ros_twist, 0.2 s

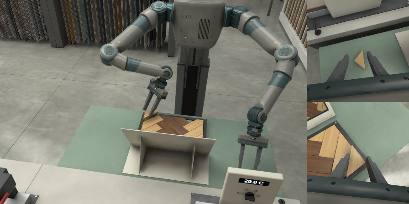R 496 -237 904, 36 -35 -86, -70 -71 0, 53. L 839 307 905, 53 -5 -85, -9 -100 0, 58. Base. Camera 1749 7 1953, -78 -13 -61, -17 99 0

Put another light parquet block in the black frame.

right_twist: {linear: {x: 0.000, y: 0.000, z: 0.000}, angular: {x: 0.00, y: 0.00, z: 0.00}}
right_gripper: {position: 0.047}
left_twist: {linear: {x: 0.000, y: 0.000, z: 0.000}, angular: {x: 0.00, y: 0.00, z: 0.00}}
left_gripper: {position: 0.058}
cmd_vel: {linear: {x: 0.000, y: 0.000}, angular: {z: 0.00}}
